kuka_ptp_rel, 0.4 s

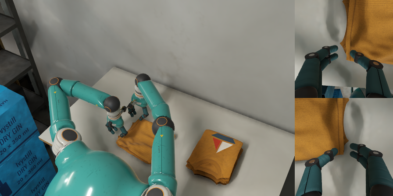R joints 130 0 -79 32 108 -88 -32, 511 213 56, -13 13 -98, -1 99 13, 30, tips 0 -24 146, 12 23 147, -12 23 147. L joints 101 83 -59 143 -87 94 -6, 367 222 55, 10 9 -99, 1 -100 -8, 29, tips 0 24 145, 12 -23 146, -12 -22 146. Torso joints 351. Camera -362 -589 1327, 55 46 -70, 60 -80 -5

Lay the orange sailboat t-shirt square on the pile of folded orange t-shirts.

R: PTP_REL {A1 0.14, A2 -0.37, A3 -0.39, A4 0.49, A5 -0.52, A6 -0.14, A7 0.87}
R: GRIP(29.4)
L: PTP_REL {A1 0.36, A2 -1.07, A3 0.12, A4 0.67, A5 0.61, A6 0.28, A7 1.59}
L: GRIP(29.1)
